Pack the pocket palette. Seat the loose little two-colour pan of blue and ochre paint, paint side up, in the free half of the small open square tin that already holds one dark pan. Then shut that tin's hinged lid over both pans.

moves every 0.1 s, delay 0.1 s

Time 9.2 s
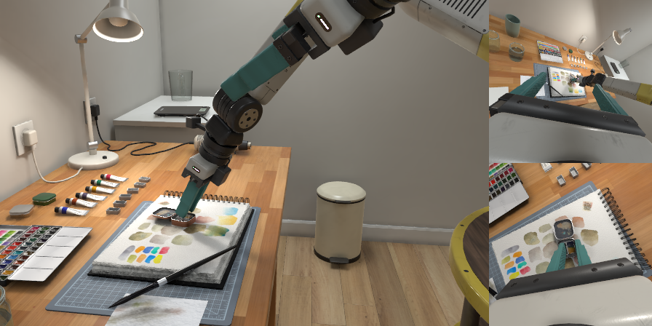C518 R466599476457588519540500592024e560478463 L504512385441550563549460578110e615429319

R484493503498501495500
R482497504498500494500
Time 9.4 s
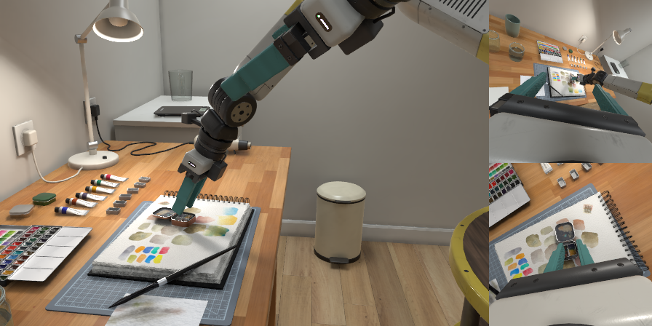C518 R464597476459589518540500591040e560479465 L504512385441550563549460578110e615429319

R482500504497500495500
R485505504497500496500
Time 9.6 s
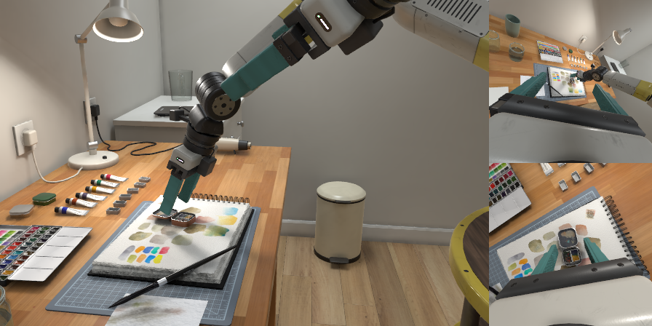C518 R459597478464592516540499591062e557488468 L504512385441550563549460578110e615429319

R489508502498500496500
R494509501
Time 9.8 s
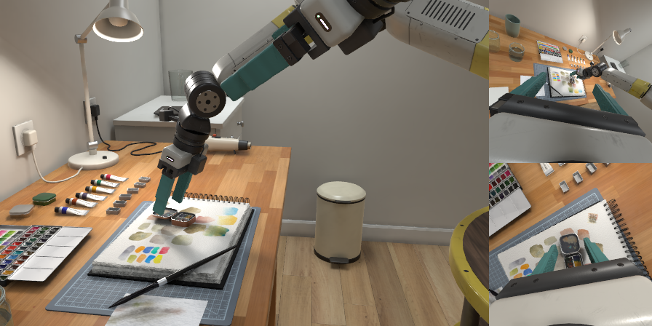C518 R456598478467593514540500591062e556490468 L504512385441550563549460578110e615429319

R498507499
R501505500
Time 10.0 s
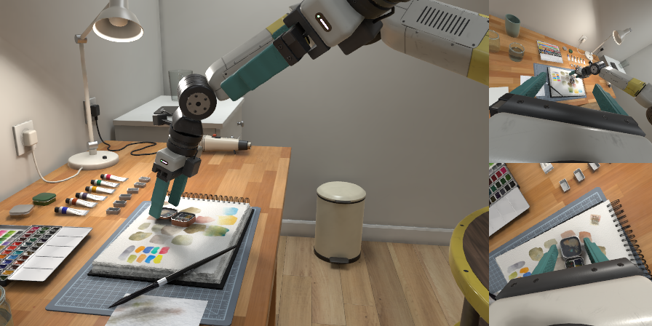C518 R455600479469594514541500591062e554494468 L504512385441550563549460578110e615429319

R501504499
hold
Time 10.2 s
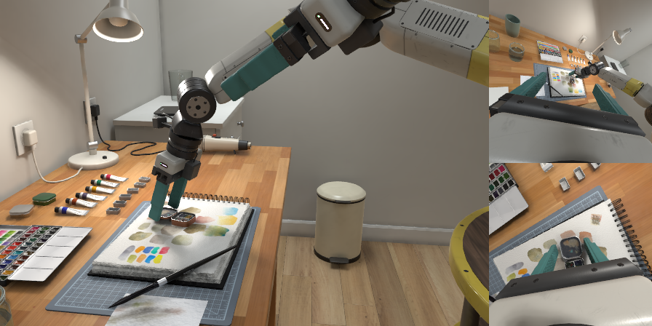C518 R455601479469594514541500591062e554495468 L504512385441550563549460578110e615429319

R501500499
R501499500500500500482
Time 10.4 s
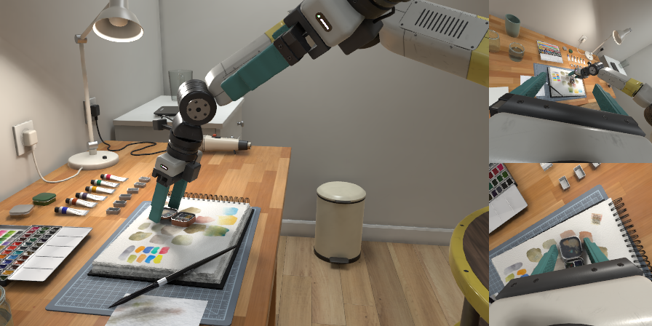C518 R454602479469594514541500591062e554495468 L504512385441550563549460578110e615429319

hold
hold
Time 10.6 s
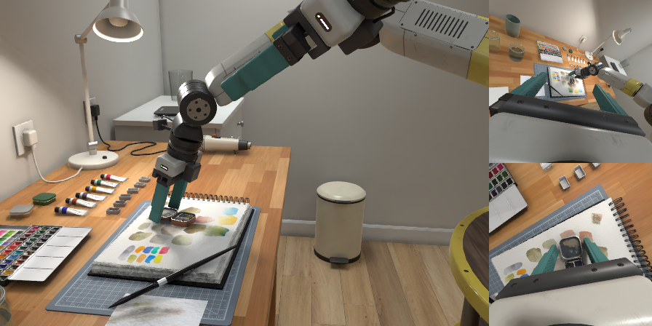C518 R454602479469594514541500591062e554496468 L504512385441550563549460578110e615429319

R501499499
hold
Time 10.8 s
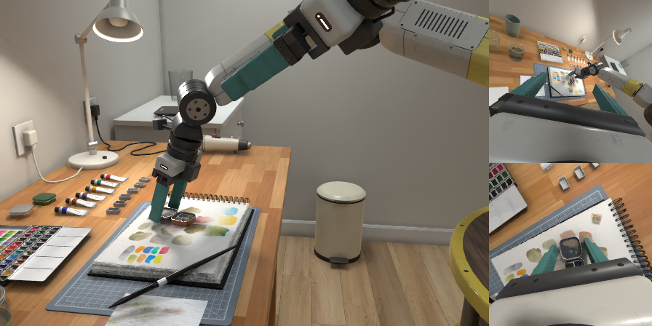C518 R454602479469594514541500591062e554496468 L504512385441550563549460578110e615429319

hold
hold
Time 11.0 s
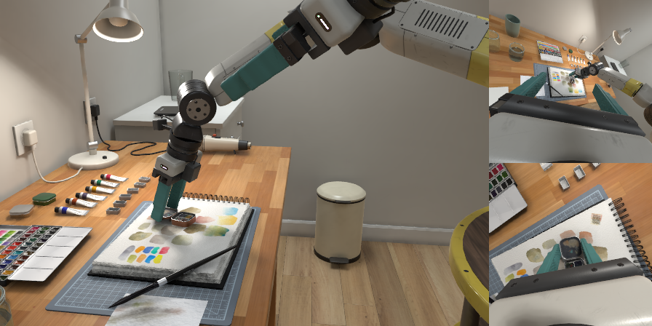C518 R454602479469594514541500591047e553496468 L504512385441550563549460578110e615429319

R501499499500500500495
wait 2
R500497500502500505500
R500495500505500510500
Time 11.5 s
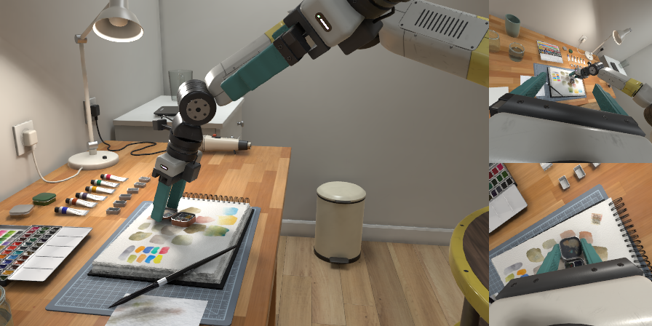C518 R454602479468594514541500591047e553496468 L504512385441550563549460578110e615429319

R501494500507500513500
R501494500507500514500
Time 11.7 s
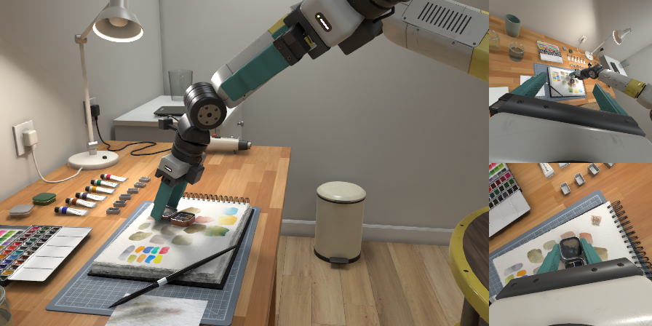C518 R454601479460590518541500591047e555491467 L504512385441550563549460578110e615429319

R501494500506500513500
R502496499504500509500e491486472
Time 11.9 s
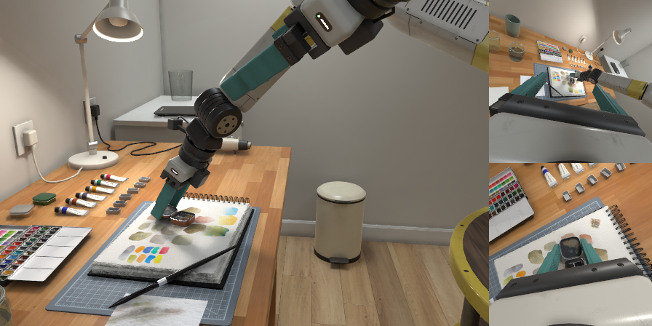C518 R454600479450584522540500592047e554485461 L504512385441550563549460578110e615429319

R503497498503501507500e498496494
R503499500503501507500e505503511
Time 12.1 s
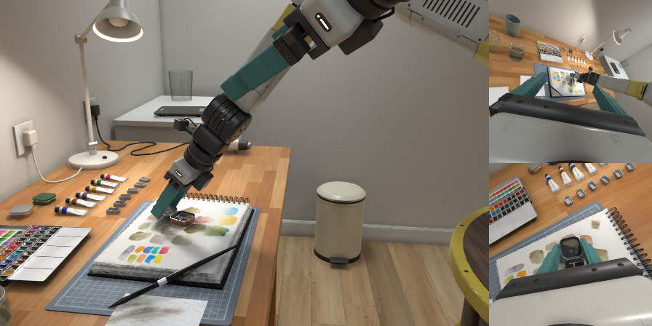C518 R455600479445580524540499592047e552481454 L504512385441550563549460578110e615429319

R501498499503500508500e510509524
R501497500505500511500
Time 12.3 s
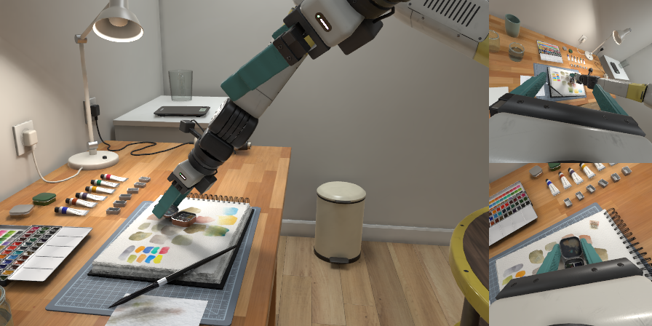C518 R455600479441577526541500591047e553481457 L504512385441550563549460578110e615429319

R501494500507500515500
R501493499508500518500
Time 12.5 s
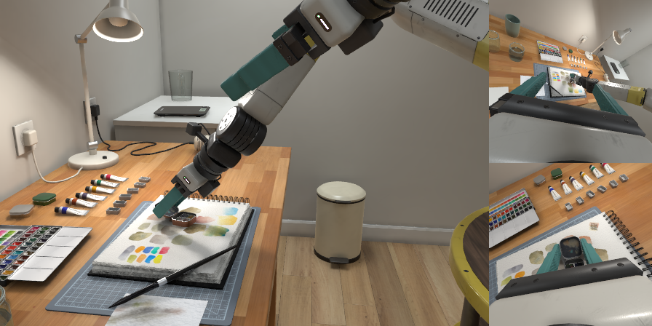C518 R455599479435570530541499591047e556484464 L504512385441550563549460578110e615429319

R501493498508499519500
R502494498508499519500
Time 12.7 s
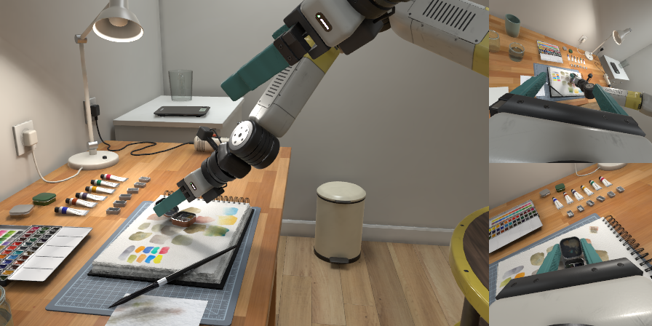C518 R455598478426559533541500591047e560489472 L504512385441550563549460578110e615429319

R503495499509500518500
R503496499508500516500
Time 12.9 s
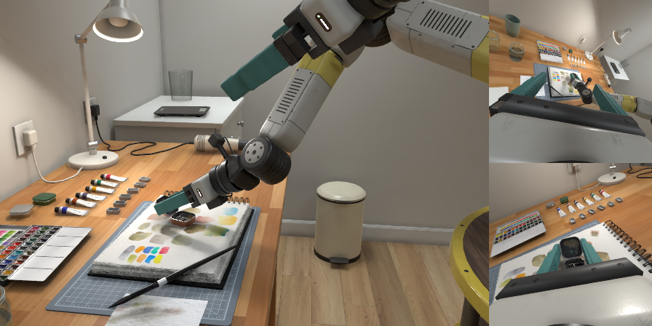C518 R456597478419546536541500591047e561495477 L504512385441550563549460578110e615429319

R503497498506500513513
R503498499504500508500
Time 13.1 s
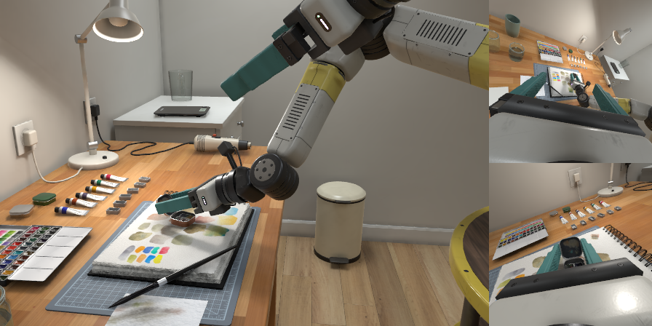C518 R456596478414533538541500591047e561504481 L504512385441550563549460578110e615429319

hold
hold
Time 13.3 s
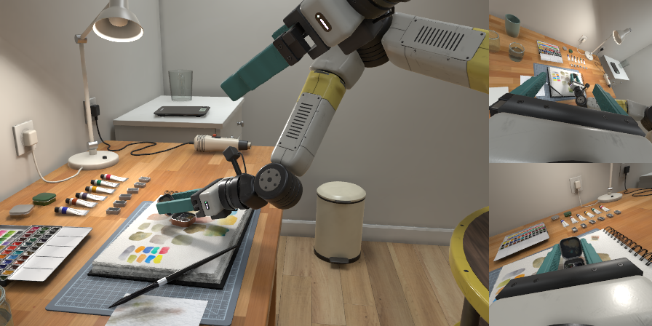C518 R457596478413530539540500591047e561505481 L504512385441550563549460578110e615429319

hold
hold
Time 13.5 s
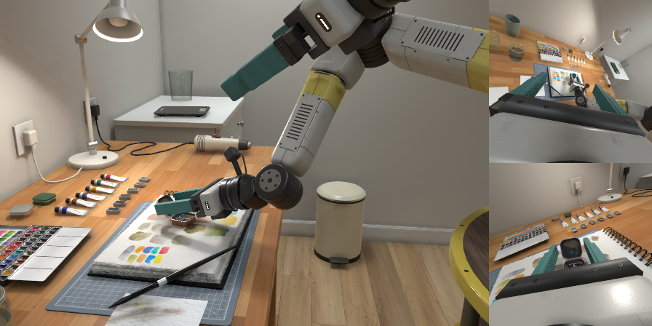C518 R457596478413530539540500591060e561506481 L504512385441550563549460578110e615429319

hold
R500501500498500496500
R500502500495500490500
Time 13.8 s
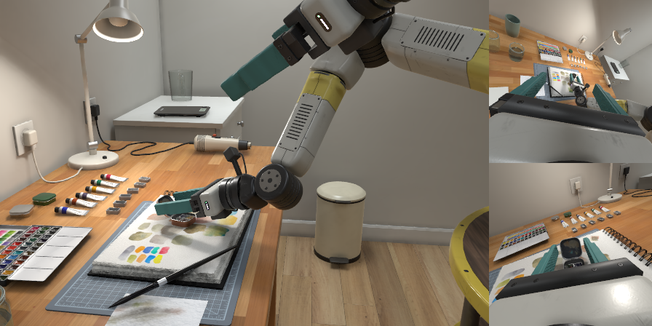C518 R457596478413531539541500591060e561505481 L504512385441550563549460578110e615429319

R500500500493500486500
R500501500493500483500
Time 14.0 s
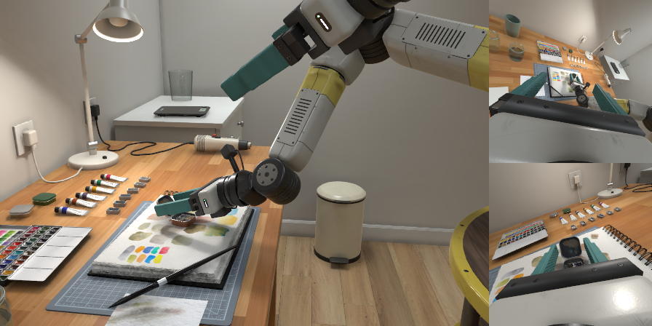C518 R456596478415537538541500591060e562502480 L504512385441550563549460578110e615429319

R500502499492500482500
R501502499492500482500
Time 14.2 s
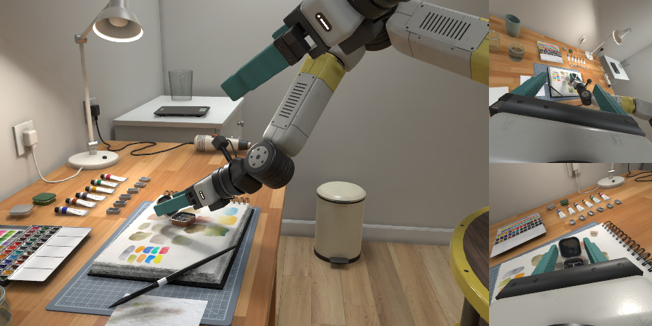C518 R456597478422553535540500591060e561492476 L504512385441550563549460578110e615429319

R502502500492500482500
R502501499492500483500
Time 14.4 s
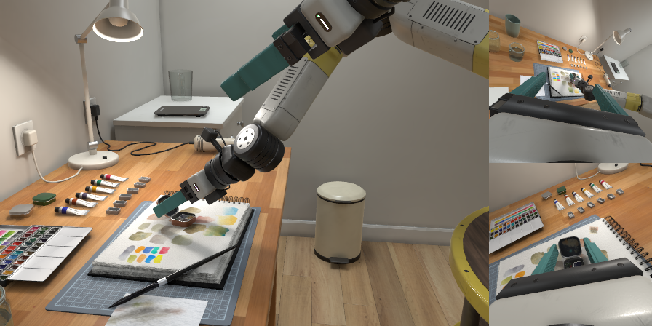C518 R456598478428562532540500591060e561489473 L504512385441550563549460578110e615429319

R501500498494500487500
R501499498496501492500
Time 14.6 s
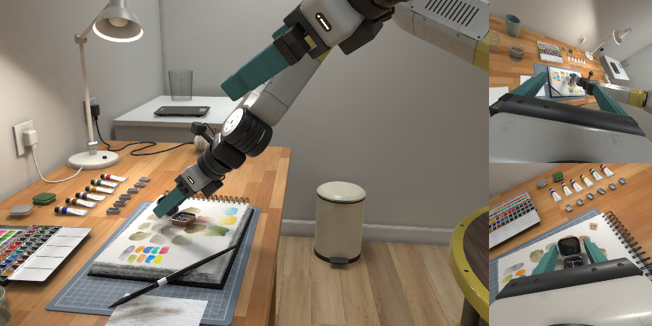C518 R456598478437572528540500592060e558483466 L504512385441550563548460578110e615429319

R504503500497501493500e482491464
R503502500497500493500e480492458
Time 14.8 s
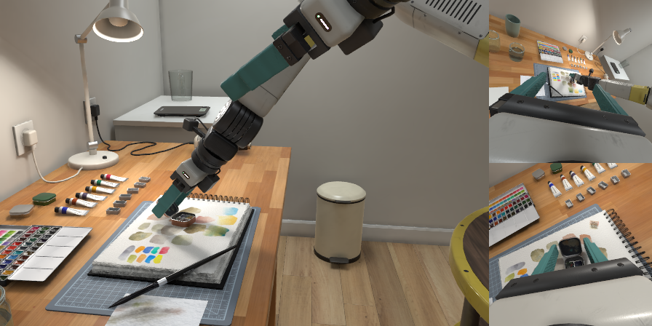C518 R456598478442577526540500591060e555480459 L504512385441550563548460578110e615429319

R498495501499501496500e488496474
R499495501499501496500e498502499
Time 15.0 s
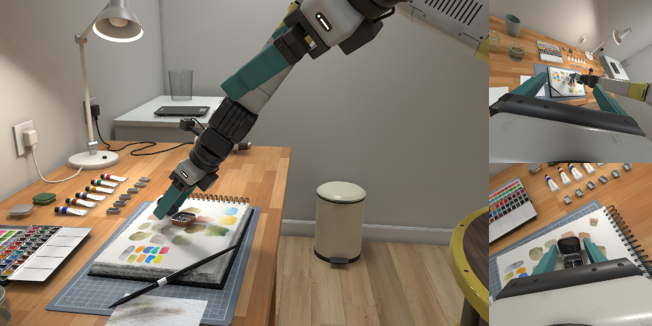C518 R456599478446581524540500592060e552478451 L504512385441550563548460578110e615429319

R504502499497500492500e507511525
R504503498494500489500e512521541
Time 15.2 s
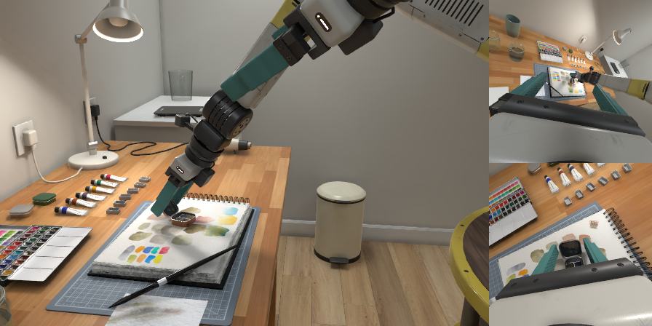C518 R455598479449583523541499591060e552479453 L504512385441550563549460578110e615429319

R503501499493500487500e510527540
R503499498494500487500e504527528
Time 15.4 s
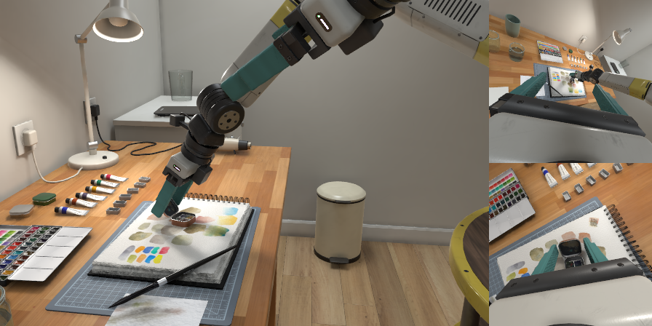C518 R456598478457588520541500591060e555484462 L504512385441550563549460578110e615429319

R503499498495500489500e499523515
R502499499497499494500e497514506
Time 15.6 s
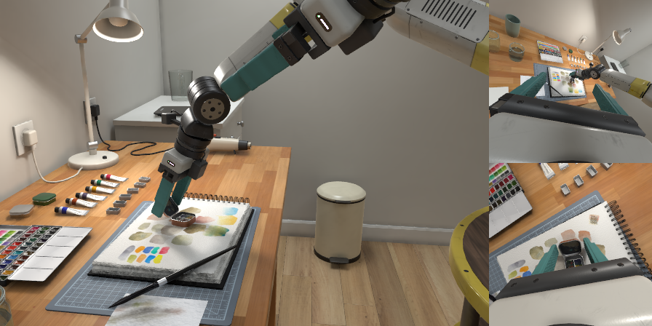C518 R456598478464592517541500591060e555487464 L504512385441550563549460578110e615429319

hold
hold
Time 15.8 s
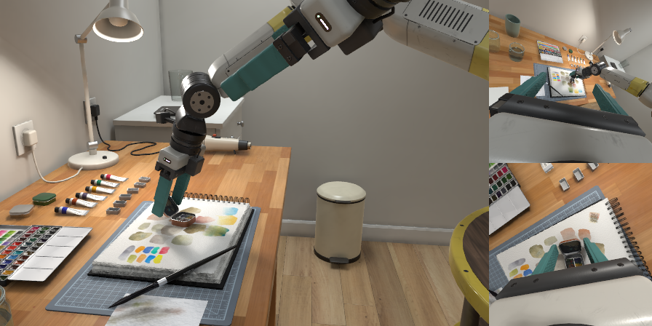C518 R456598478469594514541500591060e554490466 L504512385441550563549460578110e615429319

R501500499500500500484
hold
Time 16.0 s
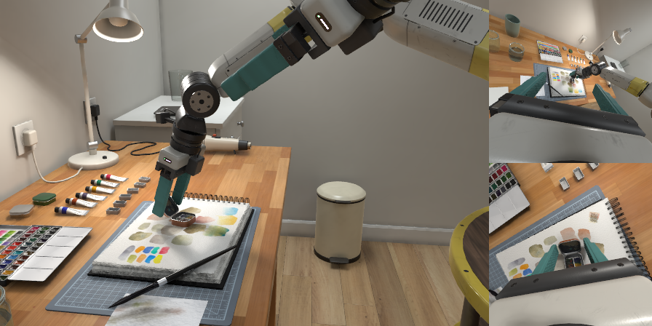C518 R457598478469594514540500592060e554490466 L504512385441550563549460578110e615429319

hold
hold
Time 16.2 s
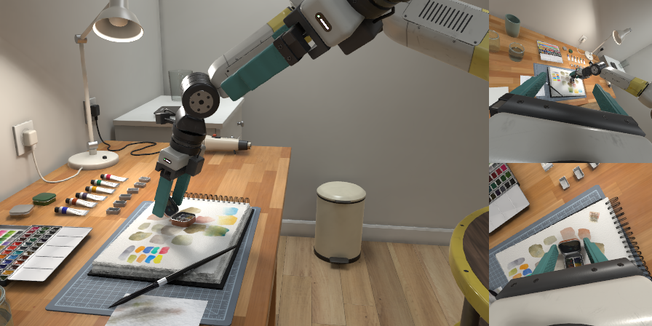C518 R457599478469594514540500592060e554490466 L504512385441550563549460578110e615429319

hold
hold
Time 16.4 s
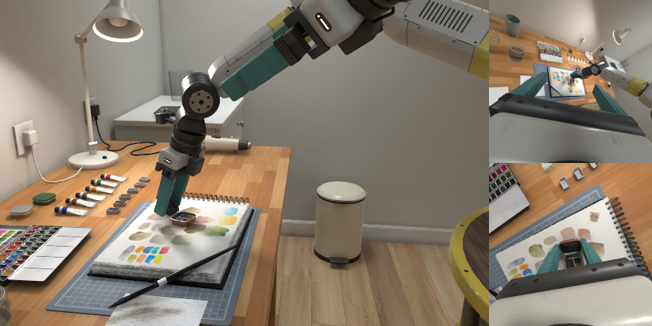C518 R457599478469594514540500592048e554490466 L504512385441550563549460578110e615429319

hold
R501498500500500501495
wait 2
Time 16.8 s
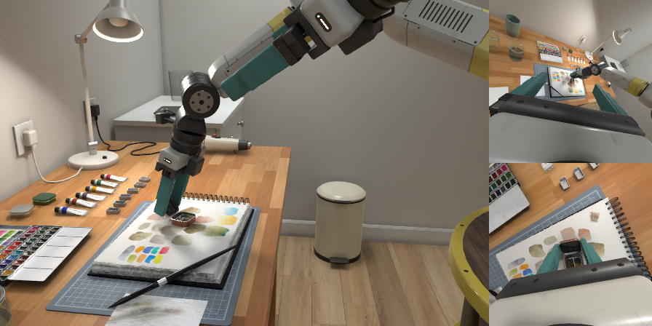C518 R457598478469594514540500592048e555490466 L504512385441550563549460578110e615429319

hold
R501498499502500504500
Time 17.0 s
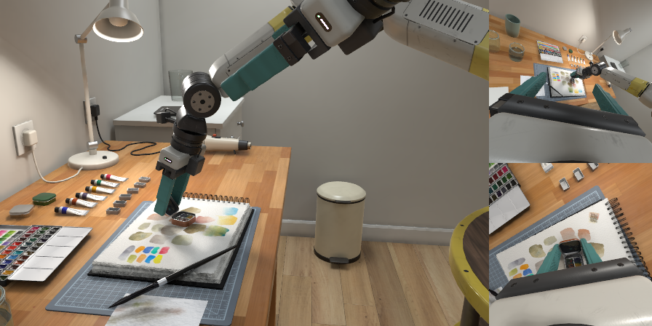C518 R457598478468594514540500592048e555490466 L504512385441550563549460578110e615429319

R501497499505501508500
R501496499507501513500
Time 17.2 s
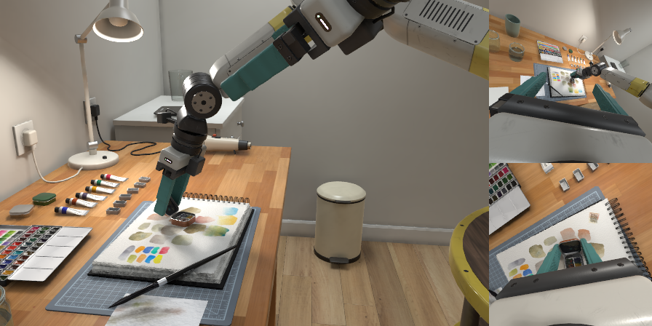C518 R457598478466593515540500592048e555488466 L504512385441550563549460578110e615429319

R502495499507500515500
R503494500506500512500e492480468
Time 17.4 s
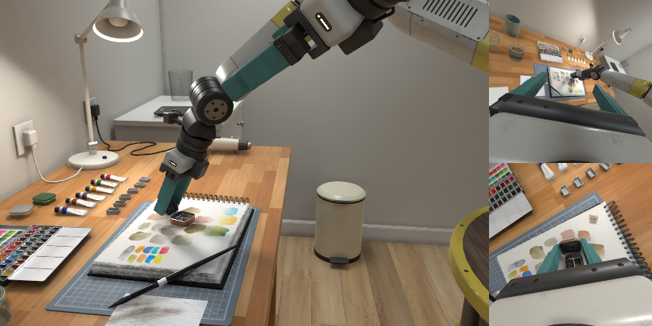C518 R456598478458588520541499591048e555483461 L504512385441550563549460578110e615429319

R503496499504500508500e494491480
R505501498503500506500e499498496
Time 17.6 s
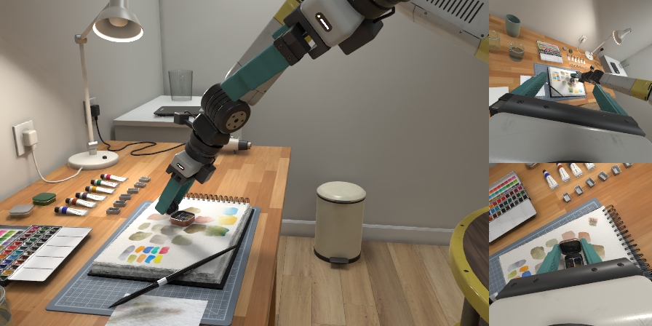C518 R457596478448582524541499591048e553477452 L504512385441550563549460578110e615429319

R505501498503500506500e504503511
R502499500503500508500e510508524
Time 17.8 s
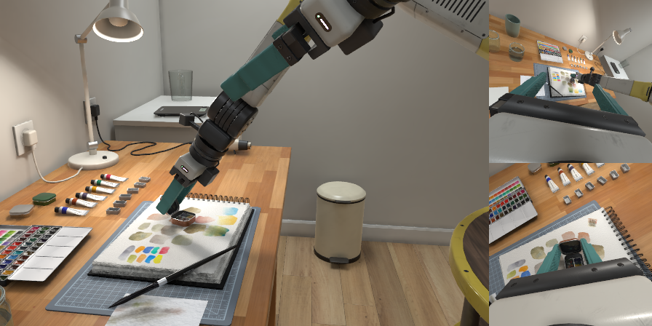C518 R458597478446580525540499591048e554476452 L504512385441550563549460578110e615429319

R501497500505500512500e515516538
R502495498507500516500e517522542
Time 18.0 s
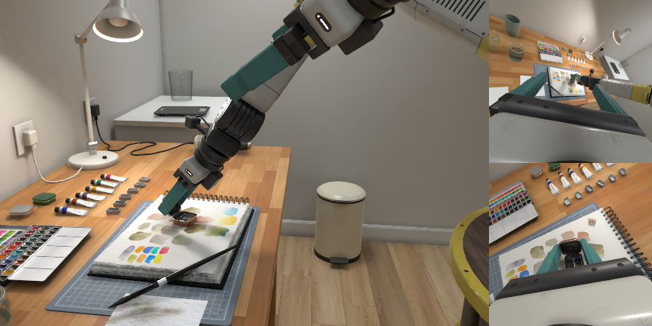C518 R458597478442577527541499591048e556477457 L504512385441550563549460578110e615429319

R502495498507500517500
R501496498507499518500
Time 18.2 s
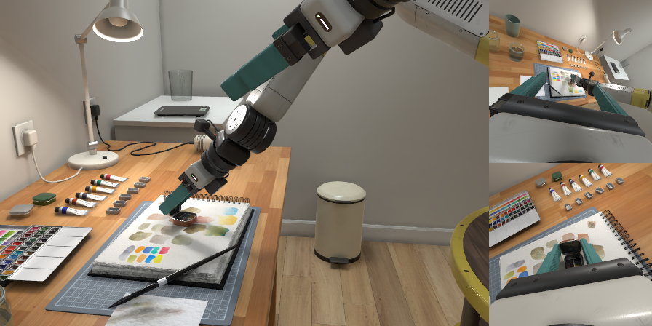C518 R459596477434568531541499591047e559482466 L504512385441550563549460578110e615429319

R502497498508499518500
R504497498508500517500
